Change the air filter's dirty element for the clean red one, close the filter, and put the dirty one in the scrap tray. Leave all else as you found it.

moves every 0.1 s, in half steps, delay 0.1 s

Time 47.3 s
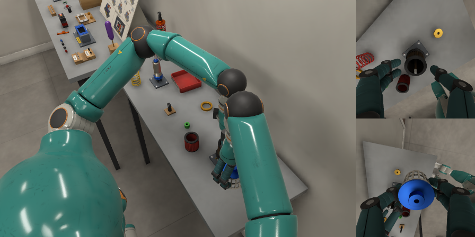C548 R524660345499600500425499433050t500466645i512533646m488534647e525622273 L524678382499600500476500403060t500539646i512462647m488462647e468616430

L500522500
L500510500
hold
L500500500
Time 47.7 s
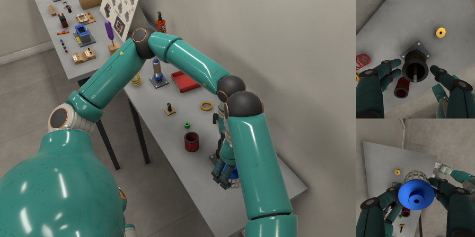C548 R524660345500600500425499433050t500466645i512533646m488534647e525622273 L524682382499600500476500403060t500539646i512462647m488462647e469617431

hold
Lt500496500i500504500m500504500
Lt500495500i500505500m500505500
Lt500495500i500505500m500505500
Lt500495500i500505500m500505500
Lt500495500i500506500m500506500
Lt500494500i500506500m500506500
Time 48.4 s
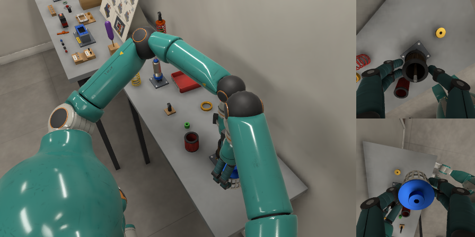C548 R524660345500600500425499433050t500466645i512533646m488534647e525622273 L524682382499600500476500403050t500534646i512467647m488467647e469617431

Lt500494500i500506500m500506500
Lt500498499i500502499m500501499
Lt500494498i500505498m500504498
Lt500488497i500509498m500508498
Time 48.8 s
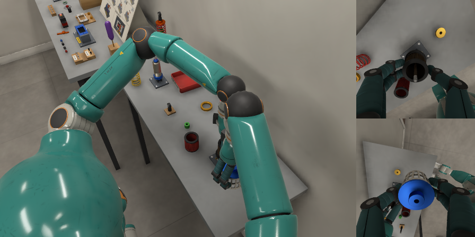C548 R524660345500600500425499433050t500466645i512533646m488534647e525622273 L524682382499600500476500403044t500531646i512470647m488471647e469617431

L500498500t500485496i500511498m500511498
L500488500
L500470500i500512497
L500444500
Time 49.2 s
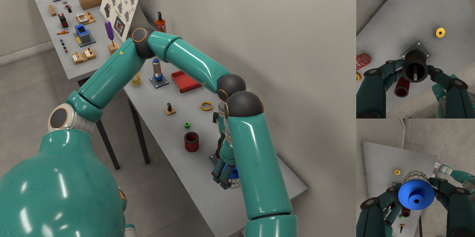C548 R524660345499600499425499433050t500466645i512533646m488534647e525622273 L524680382499600500476500403042t500530645i512470647m488472647e469617431

L500424500
L499420499
L499428501
L494452514500498500500e485478498
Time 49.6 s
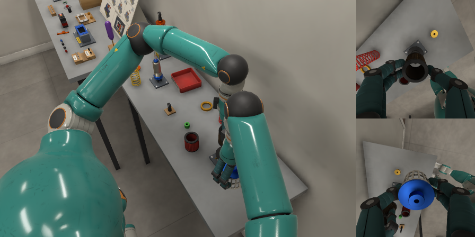C548 R524660345500600500425499433050t500466645i512533646m488534647e525622273 L524664382500600500476500403041t500530645i512471647m488472647e467612429

L486478532500494500500
L474506557500486500500
L464526576500482500500
L461536588500478500500
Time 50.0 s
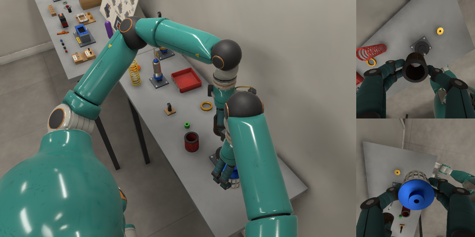C548 R524660345499600500425499433050t500466645i512533646m488534647e525622273 L520661391500600500483500401041t500530645i512471647m488472647e462610433

L461542590500474500500e442518561
L459546589501472501500e440518556
L459546589501470501500e440524553
L460546589499470501500e438530551
